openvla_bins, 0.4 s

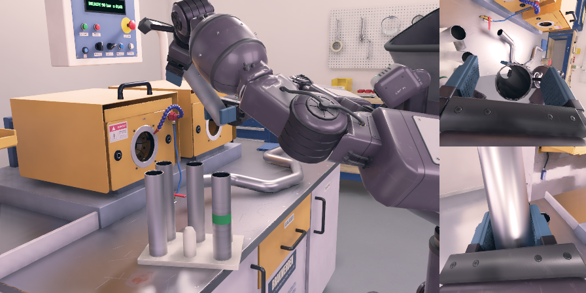R -10 -87 1120, -70 29 -65, -71 -24 66, 48. L -86 -200 1002, -18 39 90, 41 -80 43, 94. Camera 535, -2 -97 -23

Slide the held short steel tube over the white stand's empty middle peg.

128 128 128 128 128 128 103 128 129 130 127 127 128 105
